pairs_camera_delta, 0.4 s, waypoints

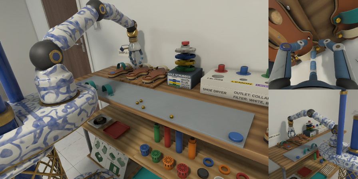R 14 -193 1147, 13 89 43, 19 -45 87, 36, tips 0 -27 147, 22 13 147, -22 13 147. Base. Camera 370, -10 -91 -40

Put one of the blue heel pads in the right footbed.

position x=-43 y=+48 z=-102 rotation rx=-0.8 ry=-0.2 rz=+0.6 grip=+14 thumb thumb_x=+0 thumb_y=-6 thumb_z=-1 index index_x=+6 index_y=+4 index_z=+0 middle middle_x=-6 middle_y=+4 middle_z=+0 | base forward=+0 left=+0 turn_left=+0.0
